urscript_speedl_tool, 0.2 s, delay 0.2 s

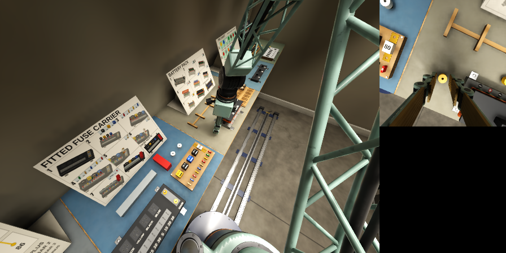R 165 622 457, 0 100 0, 30 0 95, 36. Base. Camera 1513, 0 80 60, 100 0 0

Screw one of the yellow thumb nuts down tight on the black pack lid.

speedl(in_tool([0.000, 0.000, 0.000, 0.00, 0.00, 0.00]), a=5)
rq_move(203)
set_base([0.000, 0.000, 0.00])
